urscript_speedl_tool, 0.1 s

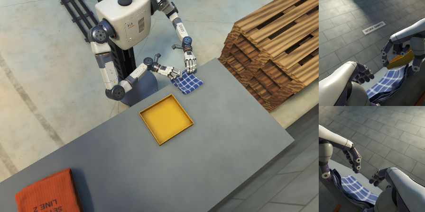R 144 1167 737, 70 64 -33, 58 -77 -28, 60, tips 15 11 125, 24 85 125, 7 86 125, -10 41 66, -21 39 59. L 225 1168 794, 6 64 -77, -5 77 64, 59, tips 15 -8 124, 21 -82 126, 4 -82 125, -12 -86 121, -27 -85 110. Base. Camera 2006, 2 91 40, 100 -2 0

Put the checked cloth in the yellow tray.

speedl(in_tool([0.000, 0.000, 0.000, 0.00, 0.00, 0.00]), a=5) # right
rq_move(110) # right
set_thumb([0.000, 0.042, 0.000]) # right
set_index([0.000, -0.043, 0.000]) # right
set_middle([0.000, -0.034, 0.000]) # right
set_ring([0.000, 0.000, 0.000]) # right
set_little([0.000, 0.000, 0.000]) # right
speedl(in_tool([0.000, 0.000, 0.000, 0.00, 0.00, 0.00]), a=5) # left
rq_move(113) # left
set_thumb([0.001, -0.028, 0.000]) # left
set_index([0.000, 0.000, 0.000]) # left
set_middle([0.000, 0.036, 0.000]) # left
set_ring([0.000, 0.035, 0.000]) # left
set_little([0.000, 0.000, 0.000]) # left
set_base([0.000, 0.000, 0.00])
